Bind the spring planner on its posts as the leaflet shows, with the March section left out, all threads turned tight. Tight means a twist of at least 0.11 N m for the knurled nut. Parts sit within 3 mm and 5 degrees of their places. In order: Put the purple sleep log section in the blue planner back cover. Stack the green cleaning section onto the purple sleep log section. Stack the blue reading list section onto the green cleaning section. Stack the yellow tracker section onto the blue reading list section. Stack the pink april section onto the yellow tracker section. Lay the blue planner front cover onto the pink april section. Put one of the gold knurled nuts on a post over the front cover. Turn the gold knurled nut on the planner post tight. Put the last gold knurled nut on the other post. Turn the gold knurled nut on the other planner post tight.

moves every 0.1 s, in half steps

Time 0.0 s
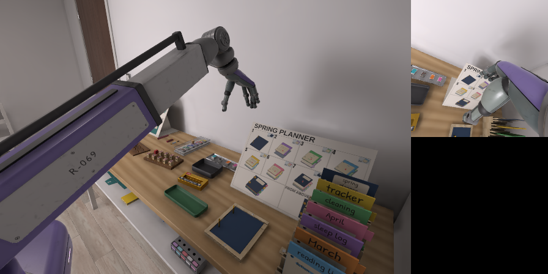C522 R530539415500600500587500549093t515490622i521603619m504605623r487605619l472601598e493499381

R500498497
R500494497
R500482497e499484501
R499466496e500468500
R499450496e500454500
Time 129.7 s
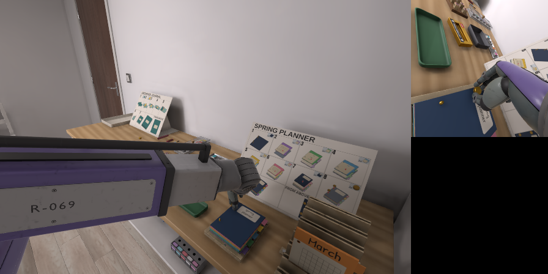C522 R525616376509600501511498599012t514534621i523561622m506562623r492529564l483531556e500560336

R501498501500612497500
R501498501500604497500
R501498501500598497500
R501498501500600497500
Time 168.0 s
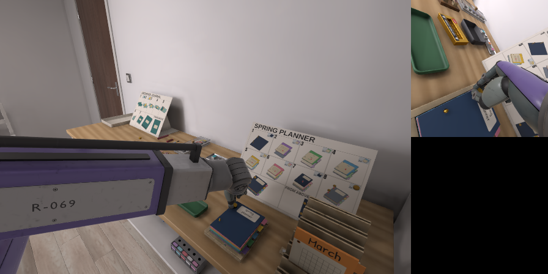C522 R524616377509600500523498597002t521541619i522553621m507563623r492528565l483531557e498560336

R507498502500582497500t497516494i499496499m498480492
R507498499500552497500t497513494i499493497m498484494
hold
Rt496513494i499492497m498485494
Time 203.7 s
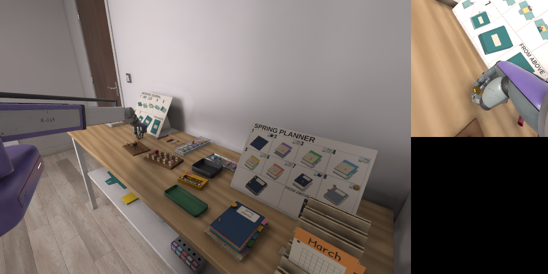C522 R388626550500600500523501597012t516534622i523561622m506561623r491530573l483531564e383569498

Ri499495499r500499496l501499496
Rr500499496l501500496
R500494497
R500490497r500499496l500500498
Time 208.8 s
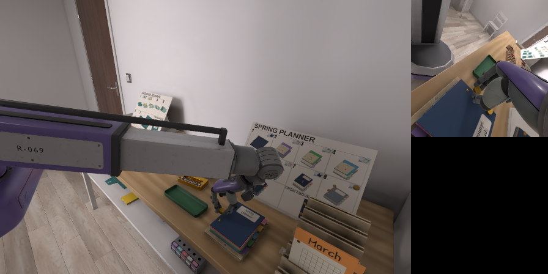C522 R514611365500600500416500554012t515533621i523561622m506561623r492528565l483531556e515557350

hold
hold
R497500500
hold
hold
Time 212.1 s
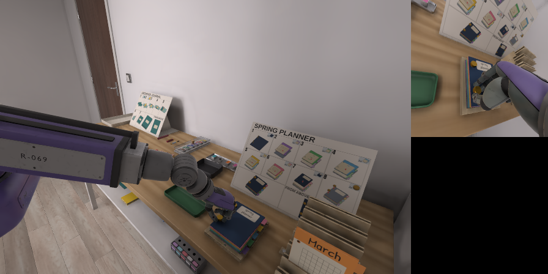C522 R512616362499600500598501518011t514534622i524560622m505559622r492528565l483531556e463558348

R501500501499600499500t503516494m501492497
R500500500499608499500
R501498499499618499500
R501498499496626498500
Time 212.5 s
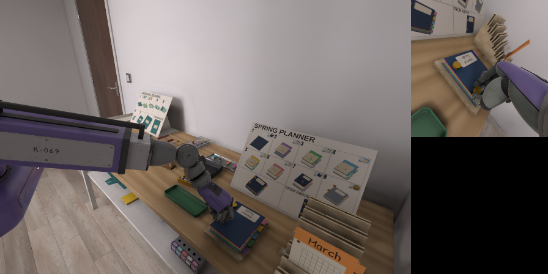C522 R512616362499600501586501449011t514533622i524560622m507559622r492528565l483531556e462559363

R503498500496630498500
R503498500496630498500
R503498500497630500500
R501498499499630501500
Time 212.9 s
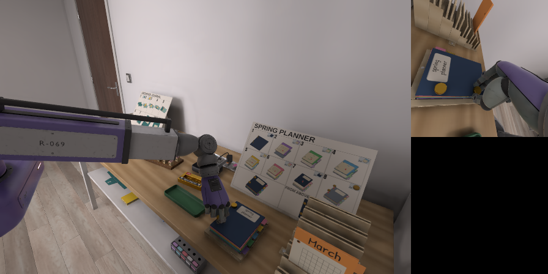C522 R512616362501600501520500402011t514533622i524560622m507560622r492528565l483531556e477560378

R501498499499630501500
R501498499499614501500t505517494
R501498499500594503500t504514495m499493497
R501498499500560503500t502506499i499498500m500497499r500500499
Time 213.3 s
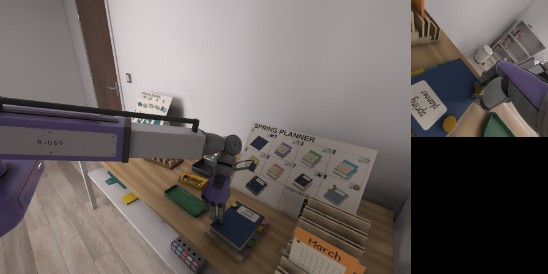C522 R512616362501600500452500413012t514533622i524560622m506560622r492528565l483531556e497560381

R500498497500528503500t499500500i500501500m501500500r500500499
R500498497t499499500m501501500r499500500
Rr499500500
Rt500500499i500501500m500501500r500500499
Rt500498500i500502500m500502500r500500499
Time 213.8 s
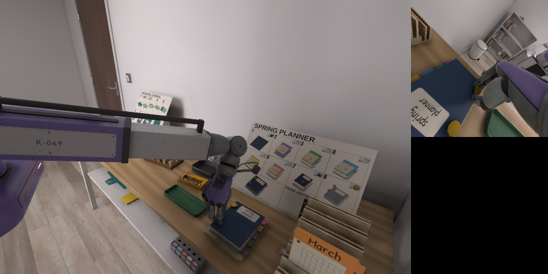C522 R512616362500600500446500416016t513531622i524562622m507562623r492528565l483531556e501561380

Rt500497500i500503500m500503500
Ri500502500m500503499
Ri501500500
R499498499500498500500t501499500i500501500m499502500r500500503l500500506
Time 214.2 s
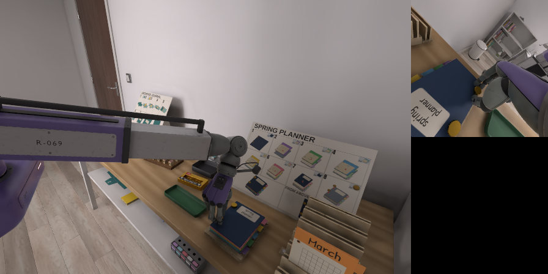C522 R512616362500600500446500416021t513528622i524564622m507565622r492528565l483531556e501561380

R501492499502478509500t501496500i500505501m499505501r500501506l500500505
R504486499505452520500t502496500i499506501m500506501l499500509
R506486500505418520500l500500504
R501490501502394511500m500502500r500501503l500500506
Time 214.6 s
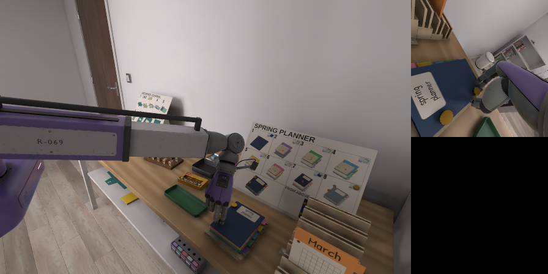C522 R513614362490599500479498402030t515525622i523570623m507571623r492529572l482531564e499559381

R497494503500380503500i500501500r500501503l500500505
R494496503499374499500i500501500r500501503
R496498501499374499500r500501503l500501502
R496500501500374497500r499501503l500501502
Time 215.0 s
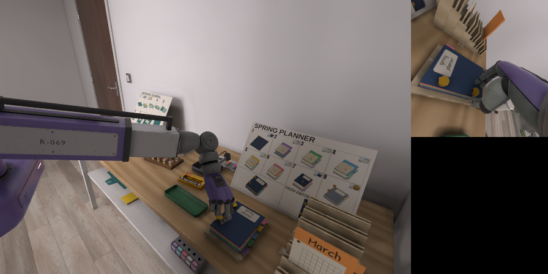C522 R513614362491599492556498417031t515524622i523571623m506571623r492531576l482531568e478558379

R496500501501376499500
R493498501501374499500l500501502
R493498498501380499500
R493500498503386497500
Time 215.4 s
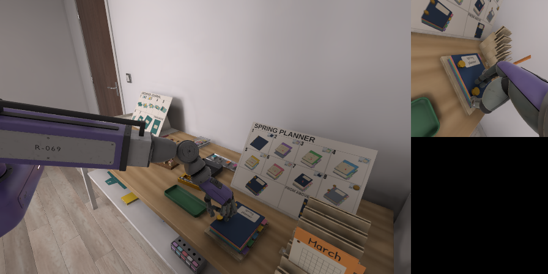C522 R512614363499599488599499483031t515524622i523571623m506571623r491532578l482532570e462557365

R494500497503396497500
R497498497503400497500
R499496496504402499500
R499496496503400500500
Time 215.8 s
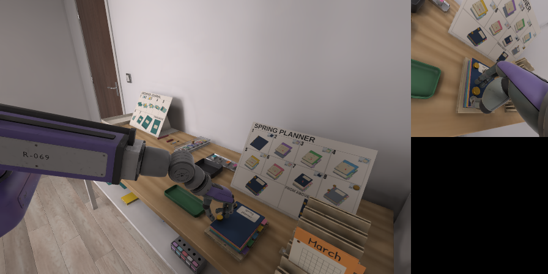C522 R511614362506599490589499546031t515524622i523571623m506571623r491532578l482532570e461557350

R499496496504392499500
R500498497504384499500
R502498496506380500500
R502498496504376502500
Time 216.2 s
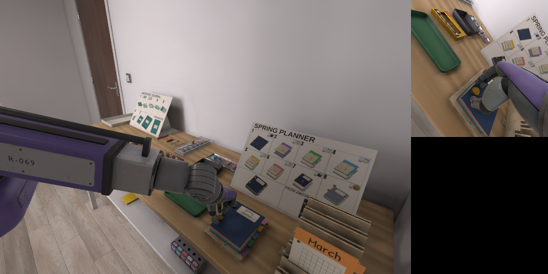C522 R511614362511599497534499594031t515524622i523571623m506571623r491532578l481532570e473558337

R500498494503374503500
R502498496500374503500
R502498496500374503500
R502498496501376504500
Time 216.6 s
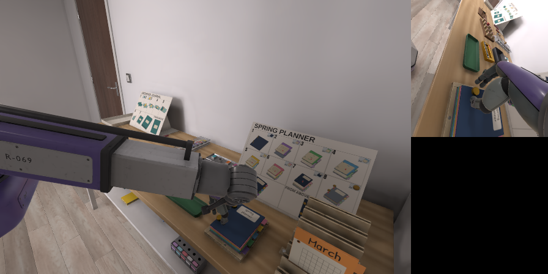C522 R512614361510599506454499589031t515524622i523571623m506571623r491532578l481532570e495558335

R503498497501374504500i500498500m500499500
R503502497498386504500t500502500i500497500
R503508500498404504500t500507499i500495499m500496499r501499498l501500499
R501510499498436504500t500501500i500497500m500498500r501500500l501500501
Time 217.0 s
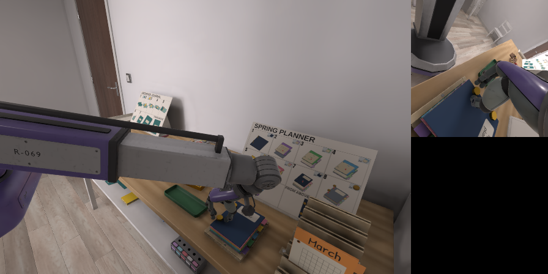C522 R512615361503599511408498539025t515528622i523567623m506569623r491531578l482532569e512560345

R500506500500468503500t500503500i500495500m500495500
Rt500503500m500496500
Rt500504500i500494499m500495500
Rt500504500i500494499m500495500
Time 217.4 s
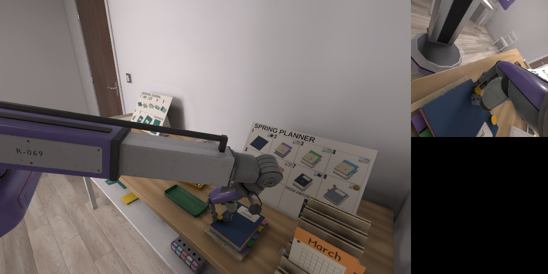C522 R512615361501599511405498531017t515531622i523562623m506564623r492532579l482532570e515561349

Rt500504500m500496500r499500499
Rt500504500i500502500m500499500
Rt500505499i499500500m500497499
Rt501511496i499496499m500494497r500499496l501500497
Rt502517493i499492498m499490496l502499496
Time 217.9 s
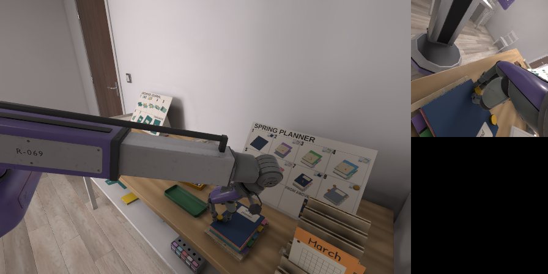C522 R512615361501599511405498531014t515533622i523561623m506563623r491532578l482532570e515561349

Rr500499496
Rt501517494i499492498m499489496r500499496l502499496
Rm500490496r500499496l501499496
Rr500499496l501499496
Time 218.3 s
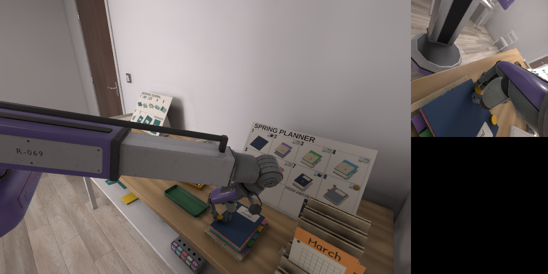C522 R512616361501599511405498531012t515534622i524560622m506561623r491530573l483530564e515561349

Rr500499496l501499496
R499498499500506500500t501517493r500499496l501500497
R499498499499528499500
R497498500499558499500r500499496l500501498
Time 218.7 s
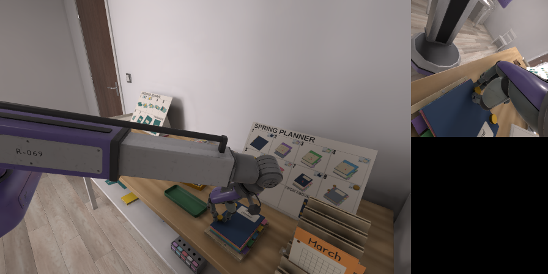C522 R512616361502599510407498536012t515534622i524560622m506562623r492529570l484530560e514561348

R494498500500590500500
R494498500501612499500r500500496
R496498501501622499500r500500496l500501499
R496498501501626499500
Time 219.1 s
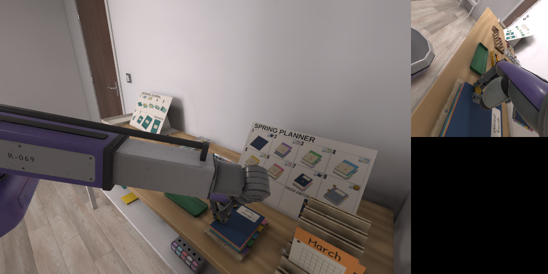C522 R512616362508600506449499586012t515534622i524560622m506562623r492529566l483531558e501560336

R497498503501626499500
R497498503500626497500
R498498504500626497500
R498498504500622497500
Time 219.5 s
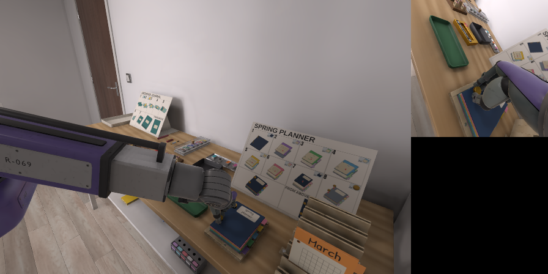C522 R512616362509600498528499596012t515534622i524560622m506561623r492528565l483531557e478559335

R500500503500618497500
R501500501499614496500
R501498501497606497500
R501498501497598497500
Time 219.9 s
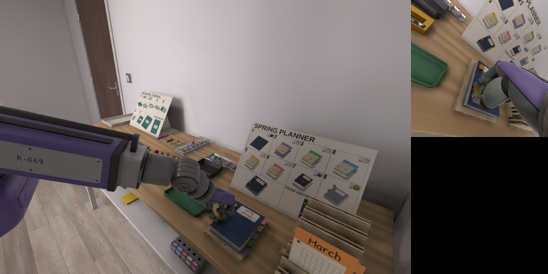C522 R512616362506600492586499552012t515534621i524560622m506562623r492528565l483531557e463559346

R501498501499594499500
R501498501497596497500
R503498500497600497500
R504498499497610497500
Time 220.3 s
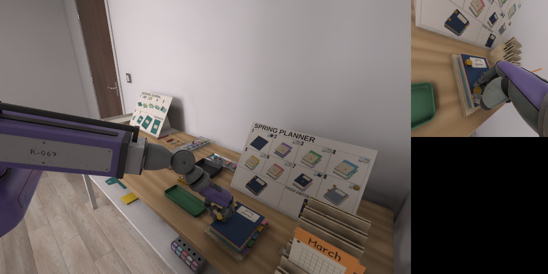C522 R512616362501600490600499500012t515534621i524560622m506562623r492528565l483531557e460559360

R504498499497618497500
R506498497496624498500
R506498497497624500500
R504496496499626501500
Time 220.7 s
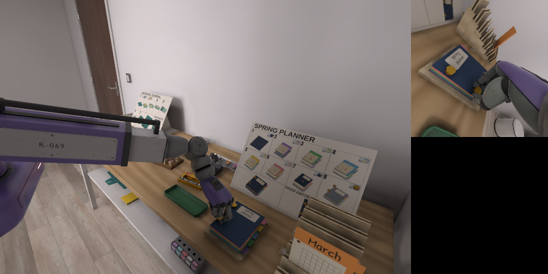C522 R512616362494600493565498424012t515534621i524559622m506561623r492528565l483531557e472560376

R503496494499626501500
R503496494497626503500
R502498496498624504500t503517493r500500498l501500500
R500498494498614504500
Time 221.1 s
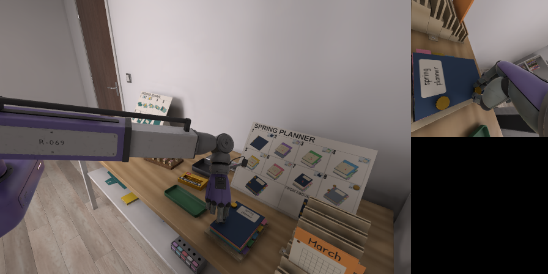C522 R512616362491600499489498401012t515534621i524559622m506562623r492528565l483531557e493561382

R500496494500594503500t503515494i499494498
R500496497500562503500t501507498i499497499m500496498r500500499
Rt499500500i500501500m500501500r500500501l500500501
Rt499499500
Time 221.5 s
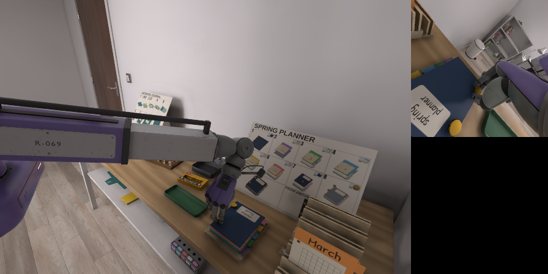C522 R513616362490599504446498416013t515533622i524561622m506563623r492528565l483531556e506561378

Rt500499500
Rt500499500i500500501m500500499
Rt500498500i500502501m500502500r500500499
Rt500496499i500504500m500504499
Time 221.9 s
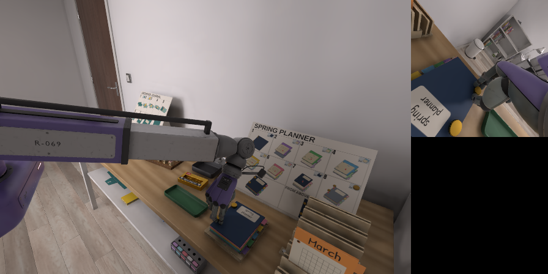C522 R513616362490599504446498416018t514531622i524562623m506565623r492528566l483531557e506561378

Rt500497500i500503500m500503500
Ri500503500r500500503l500500502
Ri500502500l500500509
R499494499500482500500t501496500i500505500m500503500r499502509l500500506
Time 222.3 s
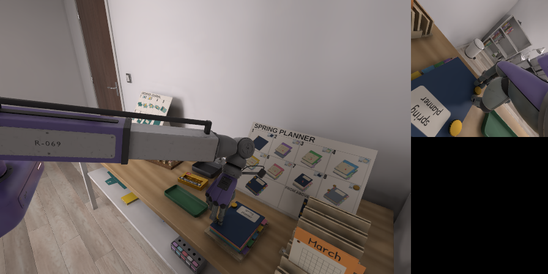C522 R513616362490599504447498416023t514528622i524566623m506567623r492528569l483531561e506561378

R499488499500454500500i500505500m500504500l500501509
R499488501500420500500r499501505l500501506
R497490503500396500500r500501503l500501506
R497496503499380499500r500501503l500501502
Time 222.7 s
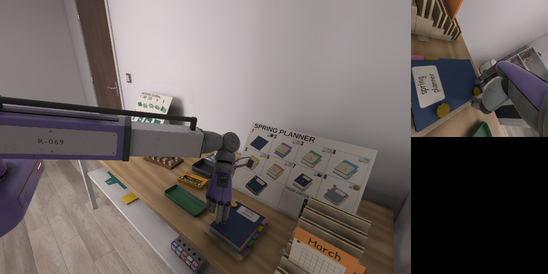C522 R513614362489599498497498400031t515525622i524571623m506571623r491531577l482531568e495559382

R496496504499374499500l500501502
R496498501500374497500l500501502
R494498503501374499500
R494500500501376499500
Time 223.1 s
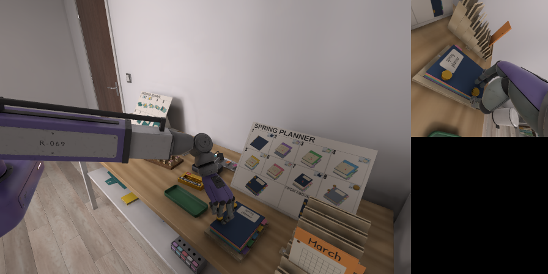C522 R512614362493599491571498429031t515524622i524571623m506571623r491531579l482532570e473558377

R494498503501374499500
R494498500501380499500
R494498500501386499500
R494500497501394499500
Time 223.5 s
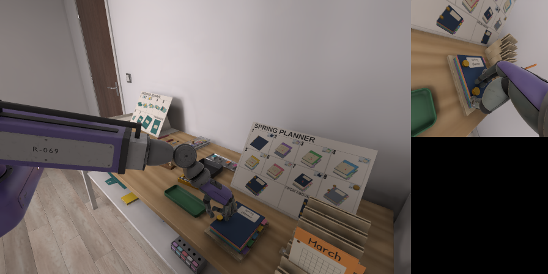C522 R512614363500599488600500499031t515524622i524571623m506571623r491531579l482532570e461557361

R496498496503400497500
R497498494503404497500
R500498494504398499500
R502498496503392500500
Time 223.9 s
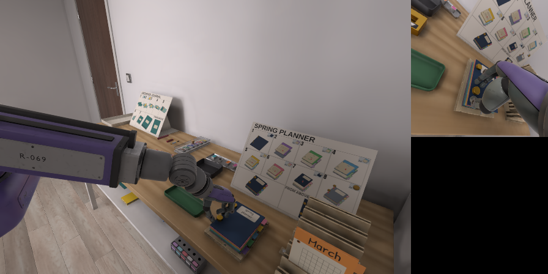C522 R511614362507599491581500559031t515524622i524571623m506571623r491531579l482532570e462557346

R500496497504384499500
R500496497504380499500
R502496496504376502500
R502498496503374503500
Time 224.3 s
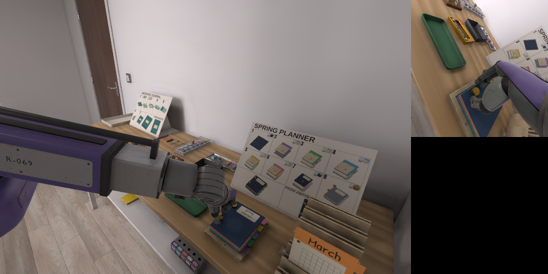C522 R511614362512599499516499599031t515524622i524571623m506571623r491531579l482532570e478558335

R502498496503374503500
R502498496501374501500
R503498494500374503500
R504498496500374503500
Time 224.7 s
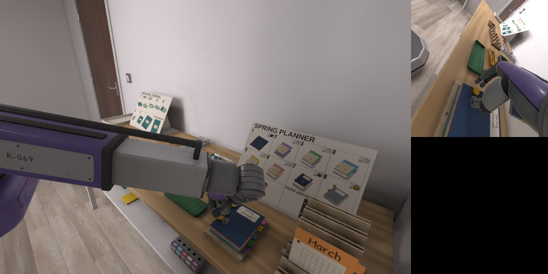C522 R512614361509599508439499579031t515524622i524571623m506571623r491531579l482532570e500559336

R504502499498384504500t500502500i500498500m500497500
R503508500498402504500t500504500r500500499
R500510500498432504500t500500501i500499500m500499500
R500506500500464503500t500502500i500496500m500497500
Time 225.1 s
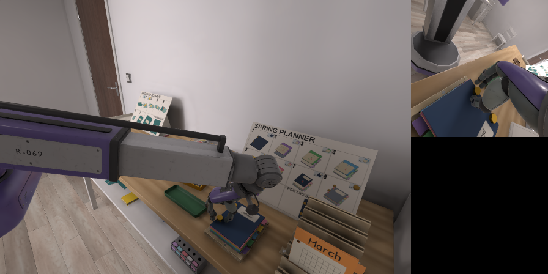C522 R512615361502599511406498533028t515526622i524569623m506569623r491531578l482532570e514560347

Rt500504500i500495500m500495500
Ri500495500
Rt500504500i500495499m500495500
Rt500504500i500495499m500495500
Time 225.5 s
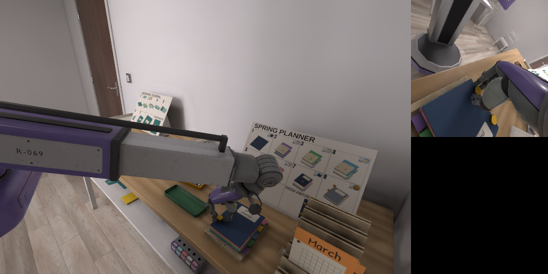C522 R512616361501599511405498531017t515531622i524562623m506564623r491531578l482532570e515561349

Ri500496499m500497500
Rt500504500i500501500m500500499
Rt500505498i499500500m500496498r500500499
Rt501512496i499497499m500492497r500499496l501499497
Rt502517493i498493498m499489496l501499496
Rt501516494i499493498r500499496l502499496
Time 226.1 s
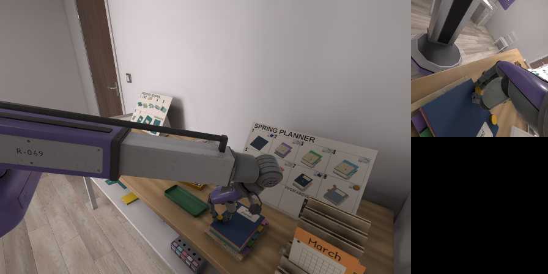C522 R512616361501599510405498531013t516534621i523561622m506562623r491531576l483531567e515561349

Ri499493499m499490496r500499496l502499496
Rt500510496i500496499m500493497r500499496l501500496
Rr500499496l501499496
Rr500499496l501499496
Rr500499496l500500496
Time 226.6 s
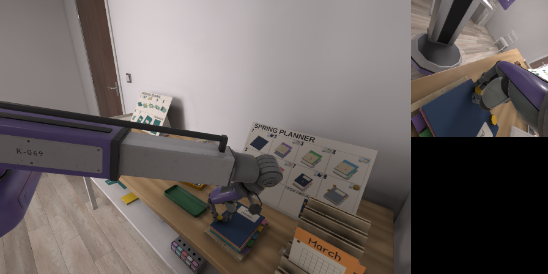C522 R512616361501599511405498531013t516533621i524561623m506562623r492529571l484530561e515561349

R499498499500504500500
R499500499500526500500i499497499r500499496
R497500500500556500500r500500496l500501498
R496498498499588499500
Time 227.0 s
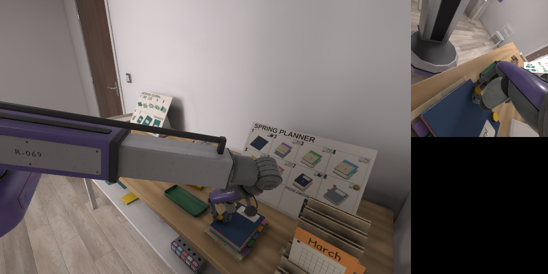C522 R512616361502599510411498545013t515533621i524561623m506562623r492528567l483531558e513561345

R496498501500610497500t501512496i499496499r500500497
R496498501501622499500t501513496i499495499m500491497r500500497
R497498503501624499500t502515495i499494499
R497498503501626499500t502516494i499494498m500490496
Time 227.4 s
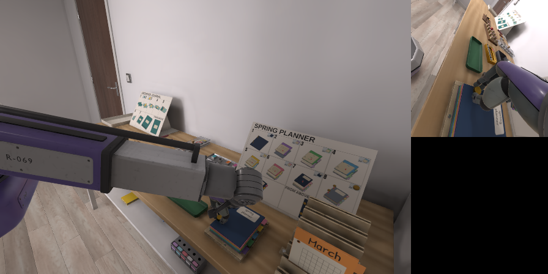C522 R512616362508600505465498594012t515534621i524561622m507562623r492529565l483531556e496560335

R497500503500626497500m499490496
R497500503500626497500
R500498503500624497500
R500498503500620497500
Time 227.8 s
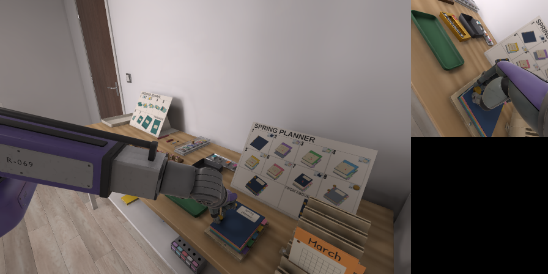C522 R511616362509600497545499590012t515534621i524560622m506561623r492529565l483531556e474559337

R500500503499614496500
R500500503499604496500
R501500501497598497500
R501498501499594499500
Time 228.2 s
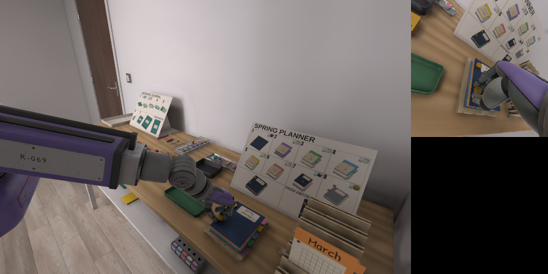C522 R511616362505600492592499539012t515534621i524561622m506561623r492529565l483531556e461559348

R504498502497598497500
R504498502497602497500
R504498499496608498500
R504498499496616498500
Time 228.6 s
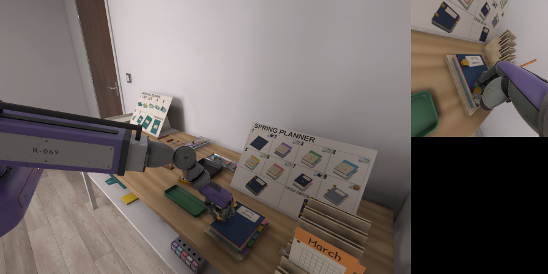C522 R512616362499600491597499475012t515534621i524560622m506561623r492529564l483531556e461559363

R506498497496622498500
R504498496497626500500
R504498496497626500500
R503498494497626503500
